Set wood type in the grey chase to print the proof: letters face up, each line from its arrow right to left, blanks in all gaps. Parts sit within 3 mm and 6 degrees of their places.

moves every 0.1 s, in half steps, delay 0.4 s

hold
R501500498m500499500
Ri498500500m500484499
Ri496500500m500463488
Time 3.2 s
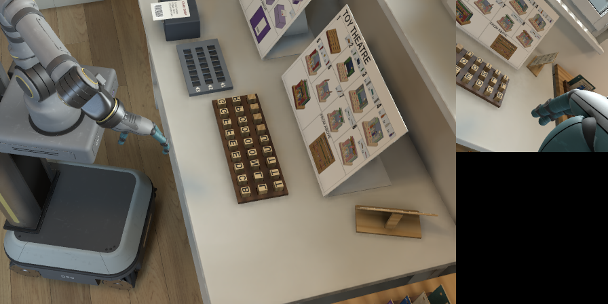C557 R459751412500600500599500490081t513490603i518589604m503590605e382695470

Ri496500500m501453468
Ri497500500m502464463
Rm501484473
hold
Rm500498494
Rm500499495
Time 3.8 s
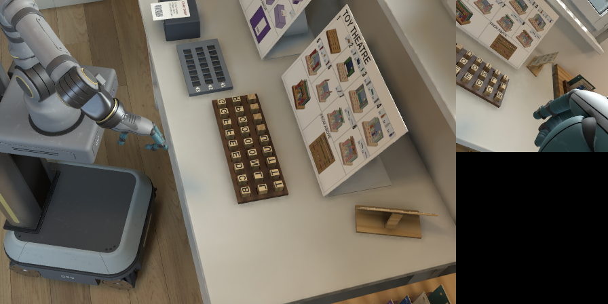C557 R459751412500600500599500490069t513490603i515589604m504553593e382695470

R502506501
R502520501e500518500
R502536501e500536500
R503548499e500552500
R501546498e500552500
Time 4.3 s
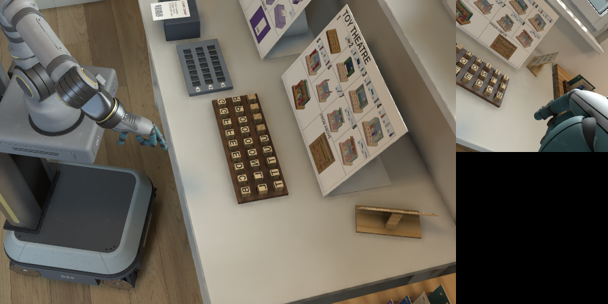C557 R459751412500600500599500490061t513489603i513589604m505536563e382695470

R501534498e500538500
hold
hold
hold
hold
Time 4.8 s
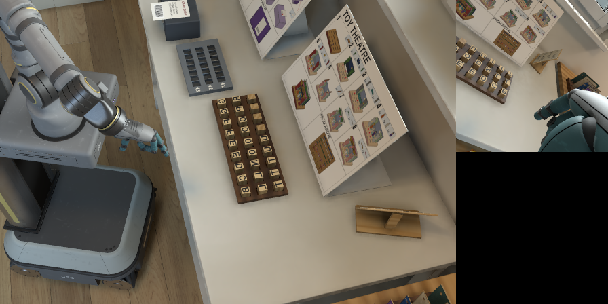C557 R459757412500600500599500490061t513489603i513589604m505536562e382701470

hold
R506502501502500501500
R514508504504500500500
R525514508511500500500
R535524515515500500500
R549534523522502500500e526498465
R561544530525502502500e535498458
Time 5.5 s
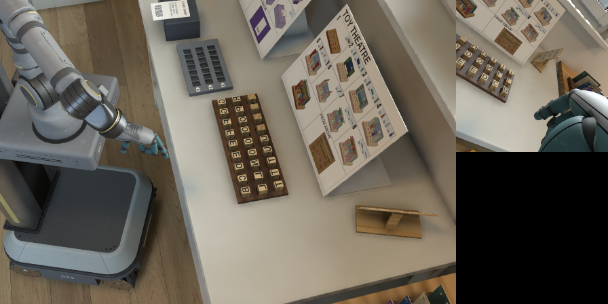C557 R459760412500600500599500490061t513489603i513589604m505536562e382704470

R571556537528504505500e549500456
R580566547529504508500
R585576556529506513500
R588584568528508516500e591512480
R589590577524508519500e602518496
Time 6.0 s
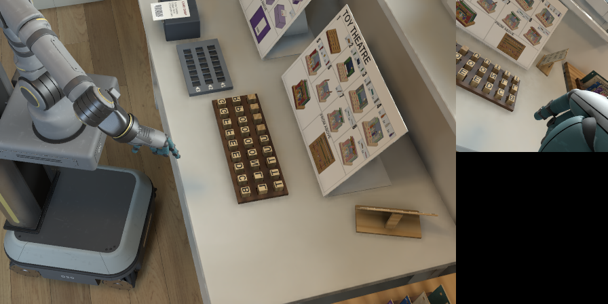C557 R466765415500599511599501489061t513489603i513589604m505536562e387703465

R589596588517508520500e608524518
R586596593508508521500e609530540
R581592600500508522500e603536564
R577586605492508518500e592542585
R571574609485506515500e577548605
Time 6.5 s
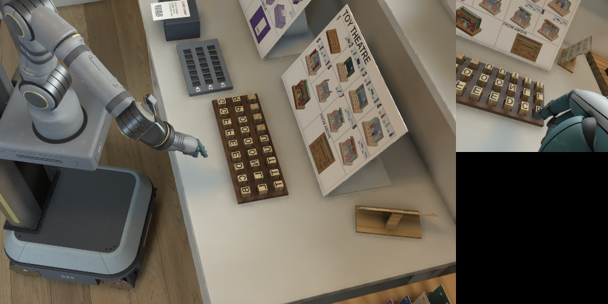C557 R482779427492595530598513487061t513489603i513589604m505536562e402705459

R569562614479504508500e558554618
R565544617475500502500e538558629
R561528622472498495500e517560633
R558512625472494488500e496560631
R552498629473492482500e478558623
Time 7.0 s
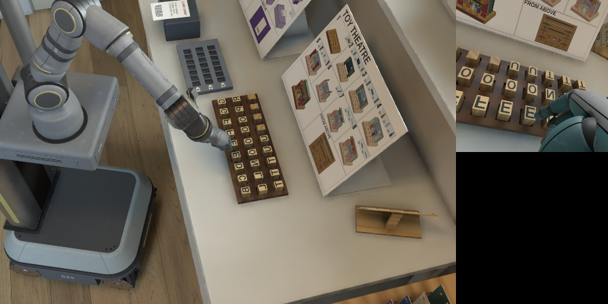C557 R497797447480593532595527481061t513489603i513589604m505536562e422712471

R545488630476490479500e467556614
R537480627479488478500e458552599
R528472618483486478500e453546584
R520472606485488478500e456540568
R514474589490488483500e460534553
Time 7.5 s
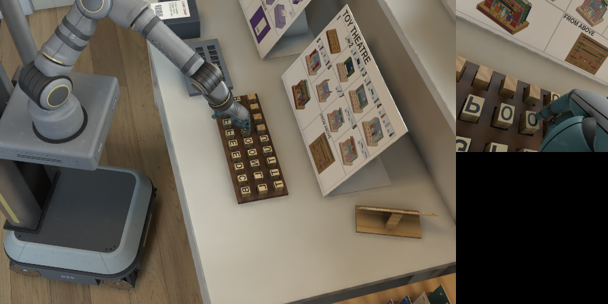C557 R509803469482597515595521478061t513489603i512590604m505536562e426723496

R509480567493492486500e466524538
R505486544495494491500e479516524
R501492522498496495500e488508512
R501496509
hold
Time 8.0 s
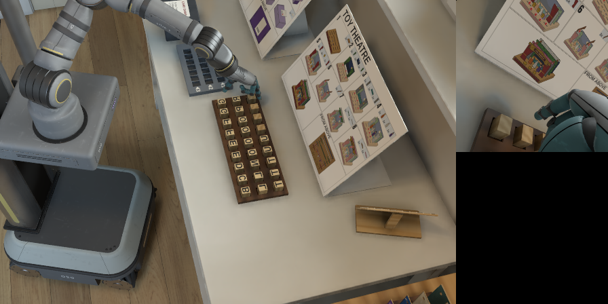C557 R515798491496600502599504484061t513489603i513589604m505536562e418732512

hold
hold
hold
hold
hold
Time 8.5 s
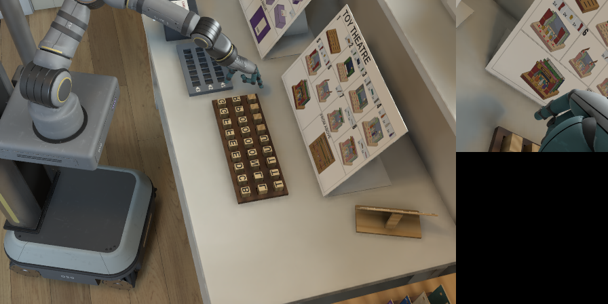C557 R516797497500600500599500487061t513489603i513589604m505536562e415734515

R500498496
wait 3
R501500498
B500496505
B499485517
B499471532
B499458547
B500448558
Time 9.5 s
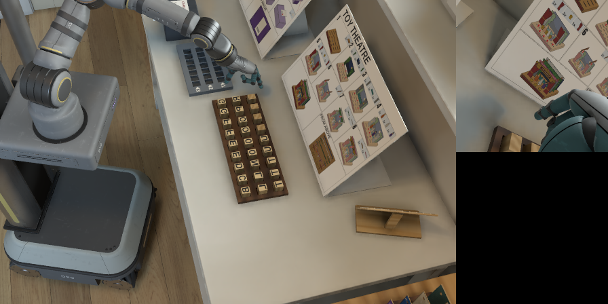C557 R516797497500600500599500487061t513489603i513589604m505536562e415734515

B500442565
B500440567
B500442566
B500448559
B499458548
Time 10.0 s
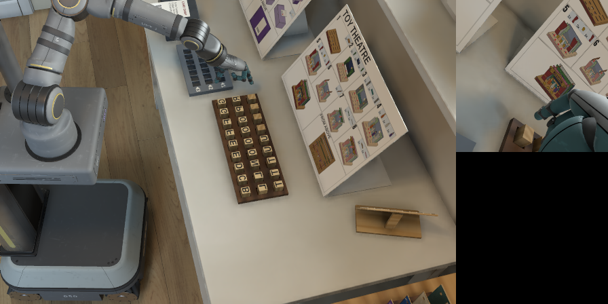C557 R508797499500600500600500503061t513489603i513589604m505536562e406734503

B499471534
B500485518
hold
hold
hold
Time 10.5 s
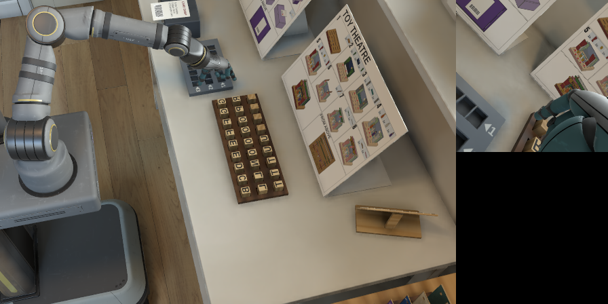C557 R497797499500600500597500523061t513489603i513589604m505536562e396734480

hold
hold
Rt500505501i500496501
hold
Rt500505501i500495501
Rt500506500i500493500
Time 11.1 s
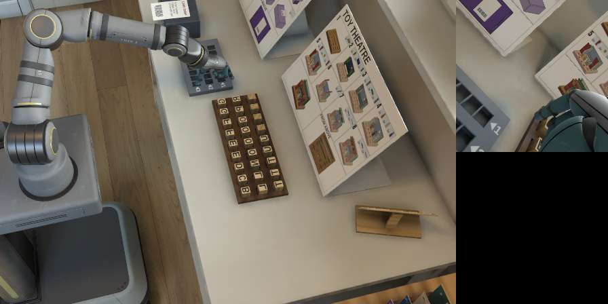C557 R495797499500600500596500526057t513492604i513587605m505536562e395734477

Rt500506500i500493500
Rt500505500i500494500
Rt500505500i500494500
Rt500506500i500493500
Ri500494500
Rt500505500i500494500
Rt500504500i500494500
Rt500504500i500494500
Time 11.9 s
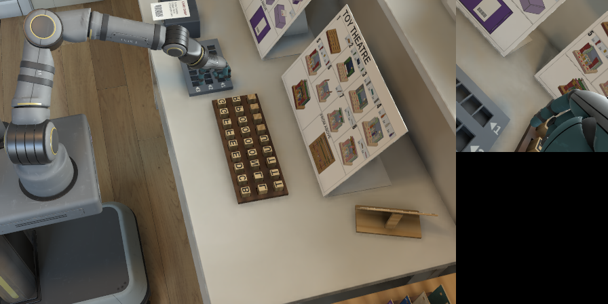C557 R495797499500600500596500526043t513501604i513576605m505536562e395734477

Rt500504500i500495500
Rt500504500i500495500
Rt500505500i500496500
Rt500504500i500496500
Rt500504500i500496500
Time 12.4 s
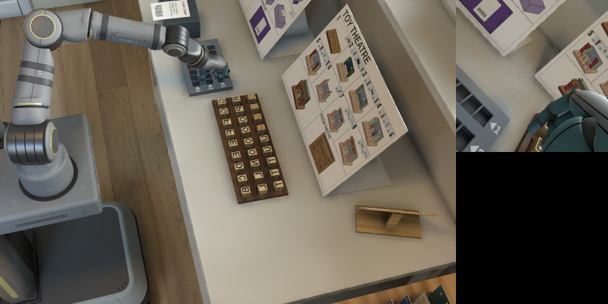C557 R495797499500600500596500526031t513508604i513566605m505536562e395734477

Rt500504500i500496500
Rt500504500i500496500
Rt500504500i500496500
Rt499504500i499496500
Rt499504500i499496500
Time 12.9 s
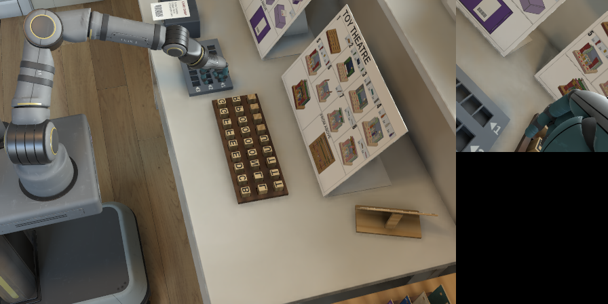C557 R495797499500600500596500526022t513514604i513560605m505536562e395734477

Rt500505500i500496500
Rt500505500i500495500
Rt500505500i500495500
Rt500505500i500495500
Rt500505500
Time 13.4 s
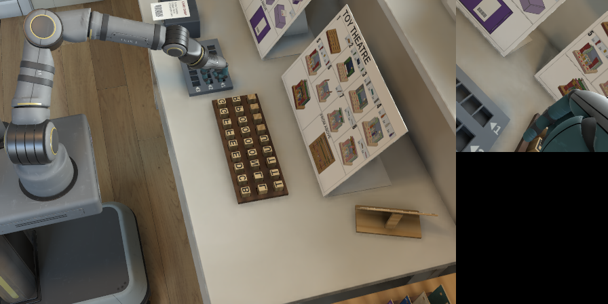C557 R495797499500600500596500526015t513519604i513555605m505536562e395734477

Rt500505500
Rt500505500i500499500
Rt500502499i500497499
Rt500506498i501493498m500501499
Rt500502500i500498500m500501500
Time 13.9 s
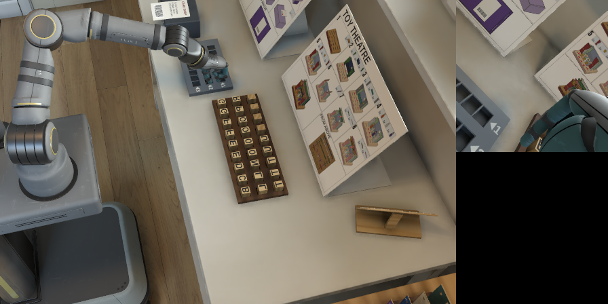C557 R495797499500600500596500526003t513526605i513548606m505536562e395734477

R502506496t501505499i501496499m500500499
R505516493500502500500t501508498i501494497m501500497
R506528492t500499501i500503501m500500501
R505538493i499504501m500500502
R504542495
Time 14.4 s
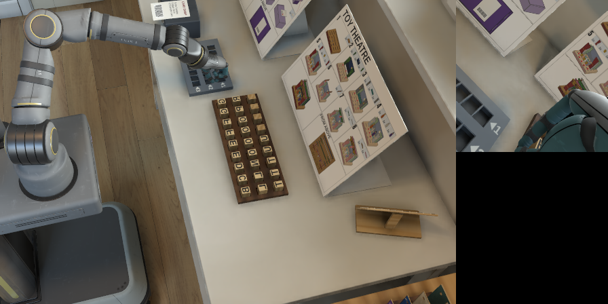C557 R495797499500600500596500526000t513532604i514544605m505537561e395734477

R502542496t500499500
R501538498
R501534498
R500528500
R501524498
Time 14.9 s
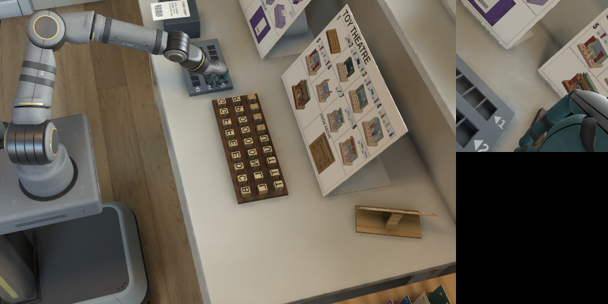C557 R496801498500600500597500525000t513532605i514546605m505537562e397735478

R501518498
R501512498
R504510491
R505508478e507500499
R504506469
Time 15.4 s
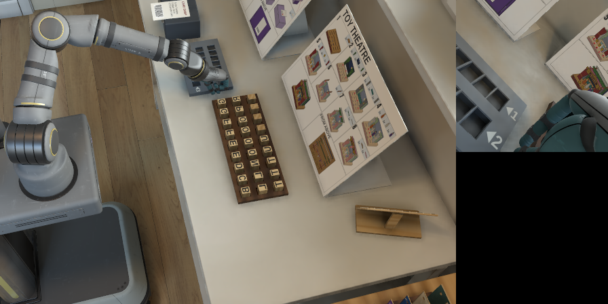C557 R496809498500600500597500526000t513532604i514547605m505537562e398737478

R498504464502496501500
R488502458500490500500
R476500444500484500500
R471500431500480500500
R468500423500476500500t498499500e509436447
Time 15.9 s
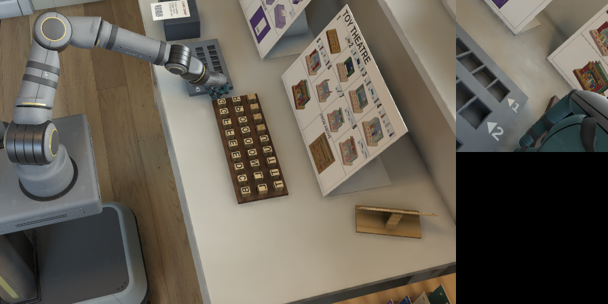C557 R497811496500600500597500525000t513532604i514547605m505537562e399737478

R469500419500476500500e511444448
R470500418500474500500t497499500e511454453
R474500417500474500500
R477500416500474500500
R480500415499474502500t497498501
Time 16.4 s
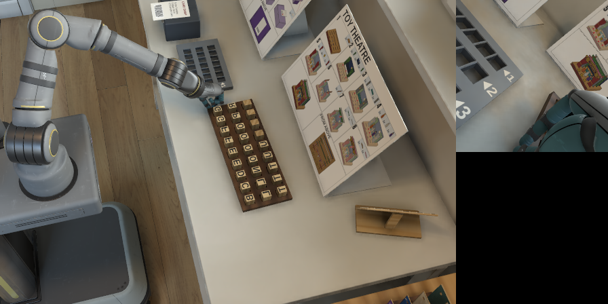C557 R493811486500600500594500535000t514532604i513547605m505537562e400727471

R482500414499474502500
R486500416500474500500
R489500415500476500500
R491498414500476500500t497498500
R494498413500474500500e541500480
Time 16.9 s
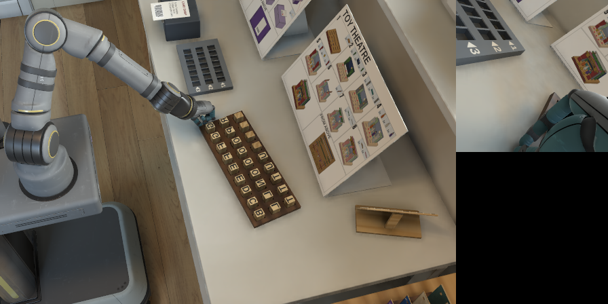C557 R487811470500600500586500550000t513532604i513547605m505537562e403719463

R496498412500474500500
R500500413500474500500
R503500412499476502500
R505500413499476502500
R509500413500476500500
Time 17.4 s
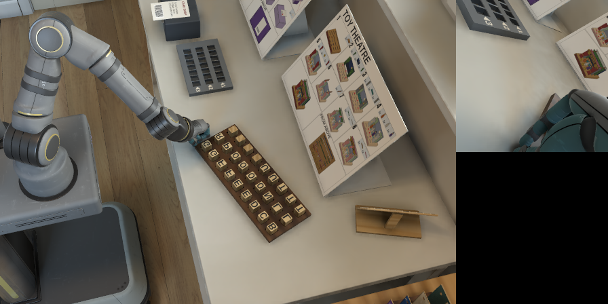C557 R485811455500600500578500563000t513532605i513547605m505537562e410716457

R511500413500474500500t498500499
R512500425500478500500e559524475
R511500439500482500500
R506498461
R499496482500494500500
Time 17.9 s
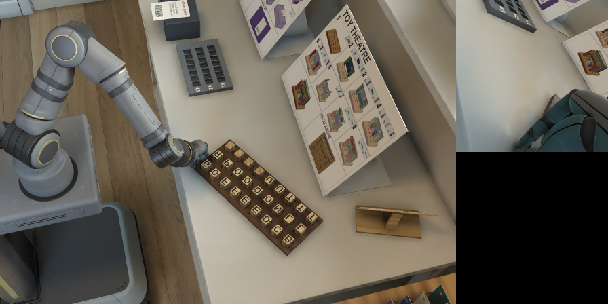C557 R485811437500600500565500576000t512531605i513547605m505537562e420718452

R493486495t498499501
R490472502
R492448503
R497422503t501501500e453468497
R499424502t502501500
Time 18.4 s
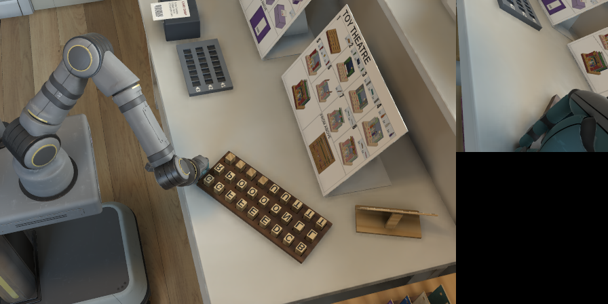C557 R487811426500600501556500583000t512532604i513547605m505537562e429722448

R500446500
hold
hold
hold
hold
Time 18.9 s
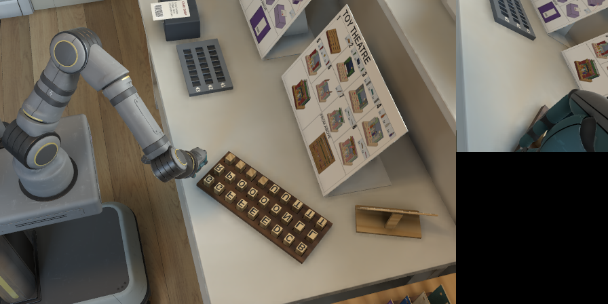C557 R486801426500600500555500583000t511531605i513547605m505537562e422717448

hold
hold
R500500500
R501500503
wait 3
R504500502
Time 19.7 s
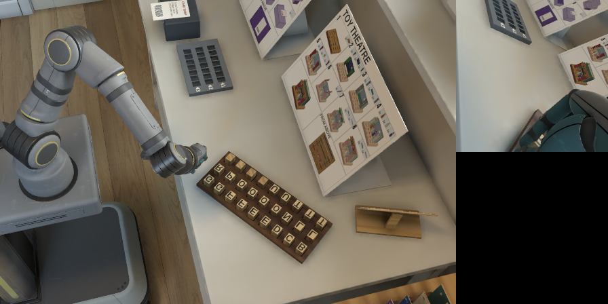C557 R486798426500600500555500583000t513531605i513547605m505537562e420716447

R519498517497500503500
R538496534491502505500
R561494556488504508500
R577494570485504511500e522540544
R586498580484504513500e532552546
R590502584484506513500e540560543
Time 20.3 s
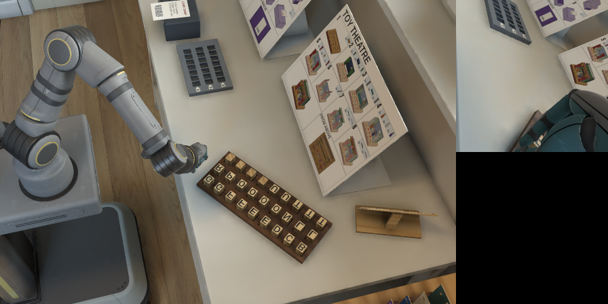C557 R486798427500600500555500583000t513531605i513547605m505537562e420716448

R592510585482506512500e545566537
R589516581483506510500e548570529
R574522571485504509500
R556524552491504507500
R534518532
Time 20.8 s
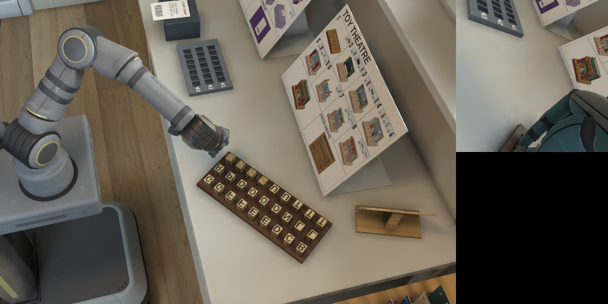C557 R500797440492599490557513581000t513531605i513547605m505537562e425724455

hold
hold
hold
hold
hold
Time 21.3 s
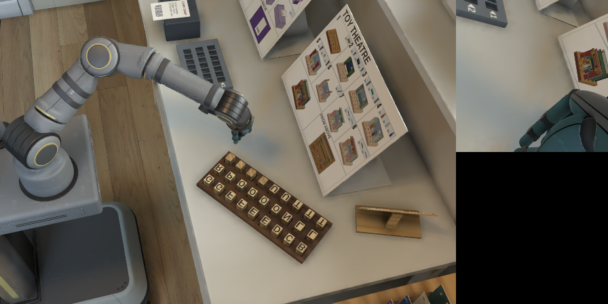C557 R513800452486597481558524578000t513531605i513547605m505537562e433735459

hold
hold
R501498498
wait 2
R501522498497500501500
R501546498
R501558498
R499552497
R492536488
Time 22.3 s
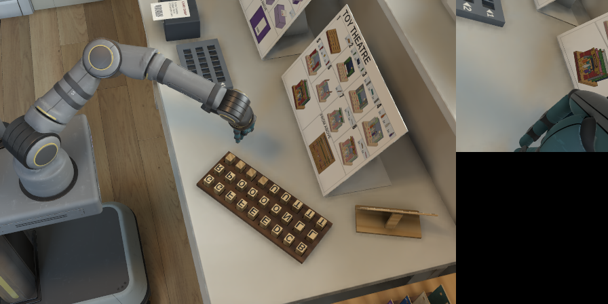C557 R514801453486597481558524578000t513531605i513547605m505537562e434736459

R483524480
R476512475500496500500e491494505
R468504473500490500500
R454500470500482500500
R438500461500476500500
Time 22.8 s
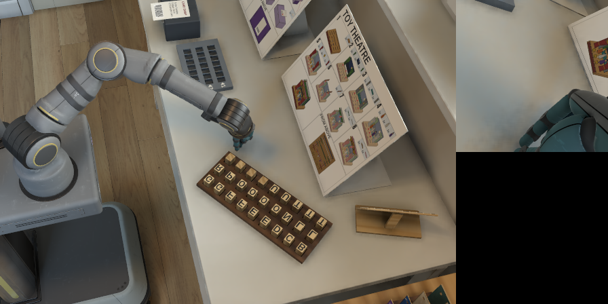C557 R514810452485597480558525577000t513531605i513547605m505537562e435738460

R429500452500472500500t501496501
R425500446500470500500t501495501e477466492
R427500443500470500500
R428500439499470502500t500496501
R431500438499468502500
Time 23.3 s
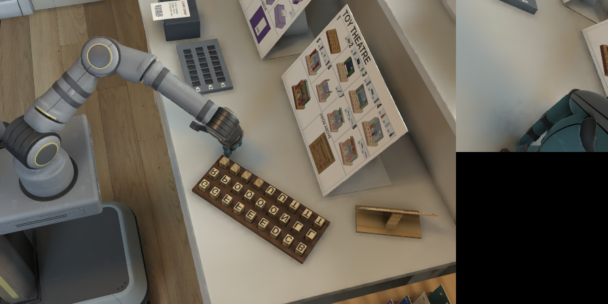C557 R506811446487597479551525582000t512535604i513547605m505537562e433735460

R433500432499468502500t500496501
R436500431501468503500e497478477
R439498428502470501500e501482477
R443498426500470500500
R449498426500470500500
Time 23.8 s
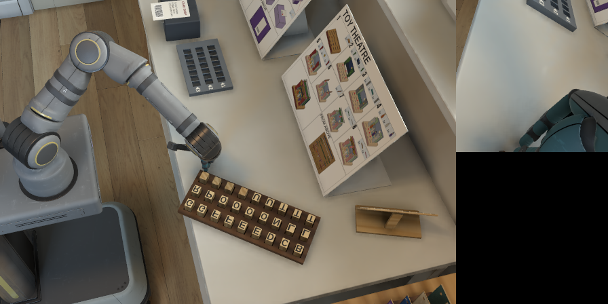C557 R492811435492597476533525591000t513532605i513547605m505537562e429728457

R458500436499474502500t499498500
R468500452499480502500
R482498475t499499500
R492494492
R497480503t500498501
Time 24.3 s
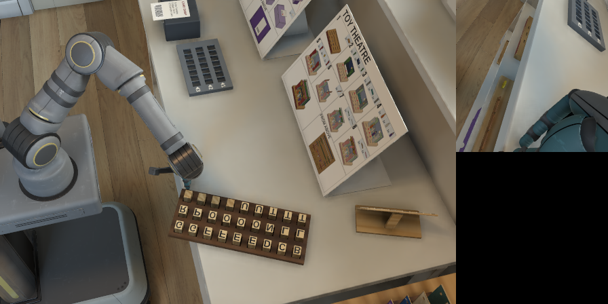C557 R481811421497597476513524596000t513531605i513547605m505537562e429724452

R499464508
R501436507t501501500e471480503
R502420505e465476500
R501432503
R500458500
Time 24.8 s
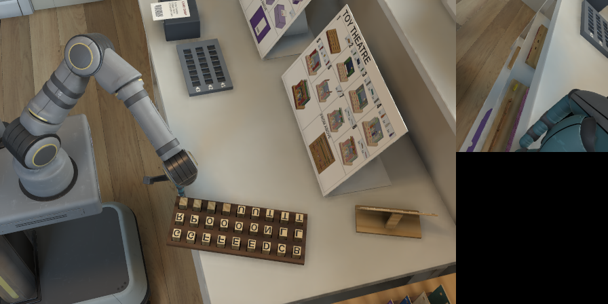C557 R478810417498597475506525597000t512530604i513547605m505537562e429723450

hold
hold
hold
hold
hold
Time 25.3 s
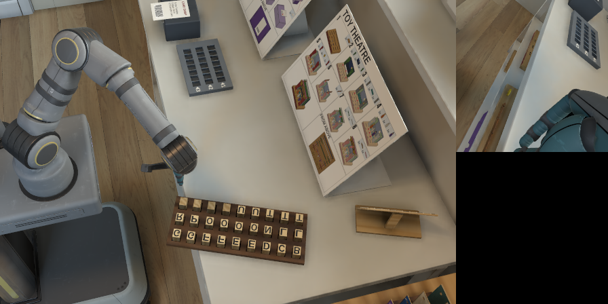C557 R478798418498597475507525597000t513531605i513547605m505537562e423719450

hold
R502500501
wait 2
R513498490502508501500
R529496478504520500500
R546492463504532500500
R555490454505540498500
R561490448508546497500e549524473
R565490445508548497500
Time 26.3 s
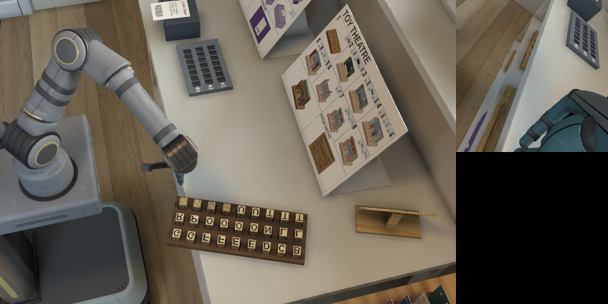C557 R478798418498597475507525597000t513531605i513547605m505537562e423719450

R567490446508548497500
R567490446506548496500
R567492446506548496500
R566492443505550493500
R566494443505550493500e536528467
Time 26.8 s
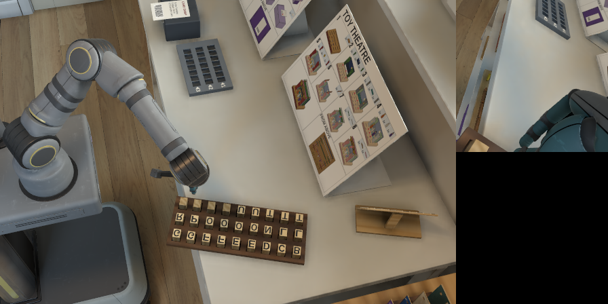C557 R488796410493598481532521593000t513531605i513547605m505537562e432723445

R565494445505548493500e533530468
R565496445505548493500
R565496445505548493500
R565498445505548493500
R565500445503550493500
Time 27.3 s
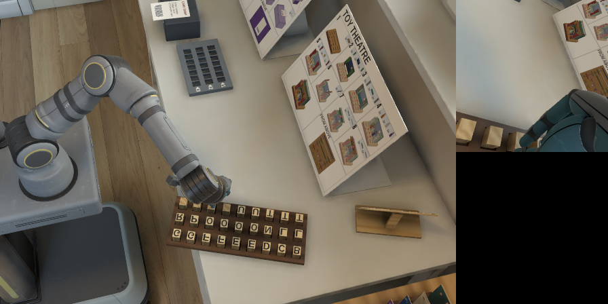C557 R501794399490599488561516578000t513531605i513547605m505537562e440727438

R565502445503550493500
R565504445504550491500
R565506445504548491500
R565510445501548492500e525540472
R564512447501548492500e524544473
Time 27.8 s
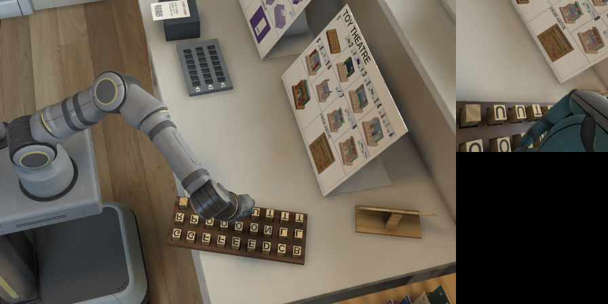C557 R514794389491599494583511554000t513531605i513547605m505537562e445733431

R564516447499548491500
R563522449499548491500
R560524452499548491500
R550524458499542491500
R537520468501532494500
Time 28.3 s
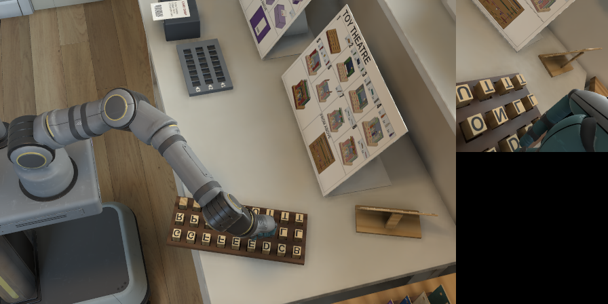C557 R527795379494600498597506524000t513531605i513547605m505537562e450740425

R524514480500520496500
hold
hold
hold
hold
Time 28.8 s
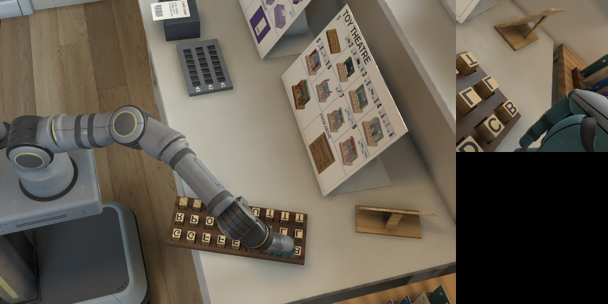C557 R537799370498600500600502497000t513531605i513547605m505537562e454748420

hold
R497524497
R495548496500502500500
R495560496
R498554499
R500538511
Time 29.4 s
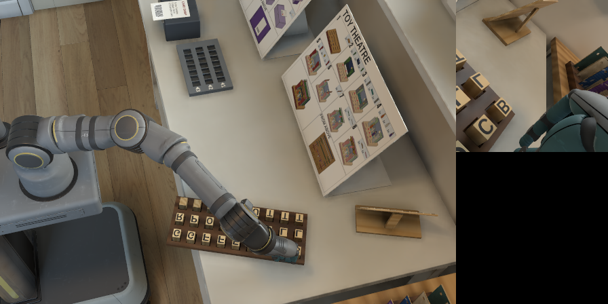C557 R540801369500600500600500490000t513531605i513547605m505537562e454750419

R502522525
R505512535500496500500e502506525
R510504539500492500500
R516502550500486500500
R523500568500480500500
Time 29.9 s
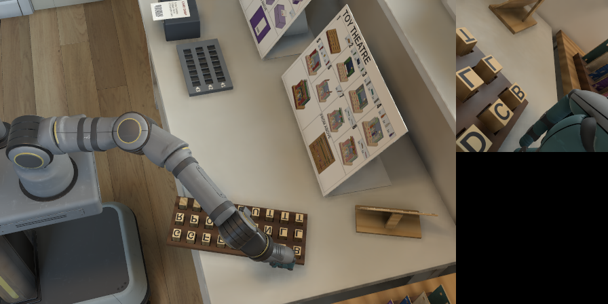C557 R539810368500600500599500489000t513531605i513547605m505537562e455752420

R524500582500476500500
R522500586500472500500
R519500588500472500500
R517500588500472500500
R515500591500472500500t501501500
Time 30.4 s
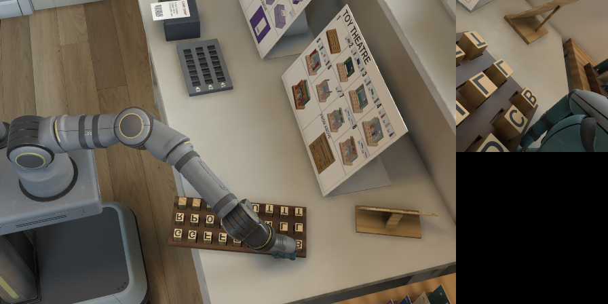C557 R541811376500600499600500495000t512531604i513547605m505537562e455753424

R512500590502472501500e496502529
R509500591502472501500t502501500
R507500590500472500500
R505498591500472500500
R503498590500472500500
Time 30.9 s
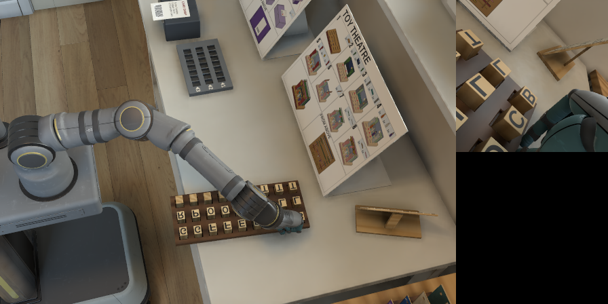C557 R545811392500600499599500512000t512531604i513547605m505537562e454752429

R500500591500472500500
R498500591500472500500t503500500
R497500590502472501500
R494500591502470501500e490502528
R492500590500470500500
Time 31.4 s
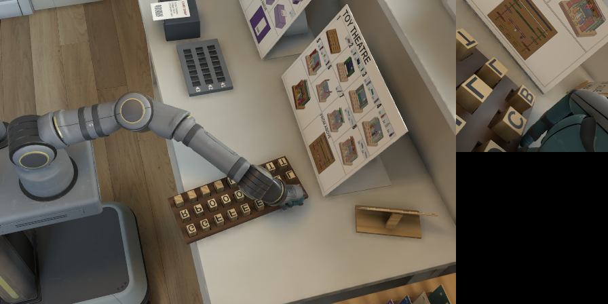C557 R546811411500600499595500532000t512532604i513547605m505537562e453752434

R490500589500470500500t502500500
R487498588500472500500
R484498589500472500500
R482498588500472500500t501500500
R481500585502472501500
